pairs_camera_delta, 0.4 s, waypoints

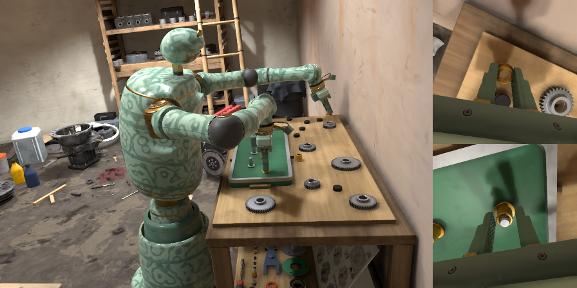R 171 73 1294, 10 93 37, -12 38 -92, 29. L 537 -161 1783, 49 80 34, 7 36 -93, 21. Base. Camera 617, -11 -93 -36

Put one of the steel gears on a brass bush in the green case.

R: position x=+3 y=-17 z=-12 rotation rx=+0.0 ry=+0.4 rz=+0.0 | L: position x=-53 y=-12 z=-37 rotation rx=+0.3 ry=+0.2 rz=+0.6 grip=-21 | base forward=+0 left=+0 turn_left=-0.1
